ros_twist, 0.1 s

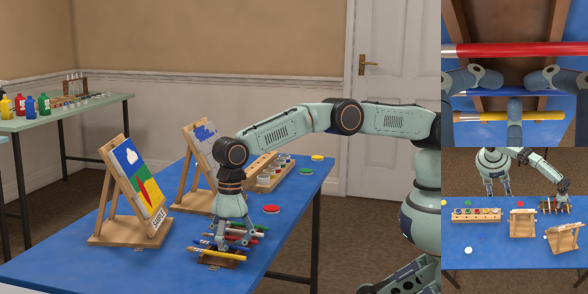R 564 409 17, 2 10 -100, -70 71 5, 27, tips 0 -22 132, 18 10 130, -20 12 132. Base. Camera 427 1634 608, 12 -96 -25, -99 -12 -1

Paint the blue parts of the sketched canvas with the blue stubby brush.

twist: {linear: {x: 0.000, y: 0.000, z: 0.000}, angular: {x: 0.00, y: 0.00, z: 0.00}}
gripper: {position: 0.033}
thumb: {thumb_x: 0.000, thumb_y: 0.005, thumb_z: 0.009}
index: {index_x: -0.001, index_y: 0.009, index_z: 0.012}
middle: {middle_x: 0.000, middle_y: 0.000, middle_z: 0.000}
cmd_vel: {linear: {x: 0.000, y: 0.000}, angular: {z: 0.00}}
